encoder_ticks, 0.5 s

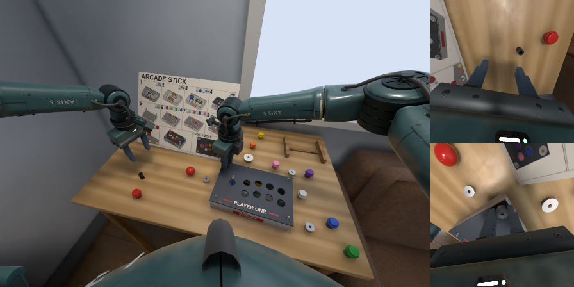R joints 95 14 -111 84 -82 71 13, 477 -30 69, -1 0 -100, 83 -56 0, 23. L joints 107 46 -124 91 -78 68 -81, 498 281 91, 0 0 -100, -87 50 0, 54. Torso joints 359. Base. Camera 112 2 511, 72 2 -69, 3 -100 0
3131,2206,781,3007,1111,2854,2190,23,3261,2577,633,3086,1162,2822,1126,54,359,0,0,2048

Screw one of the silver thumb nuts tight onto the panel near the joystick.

3134,2205,777,3008,1115,2850,2361,15,3261,2577,633,3086,1162,2822,1126,54,359,0,0,2048
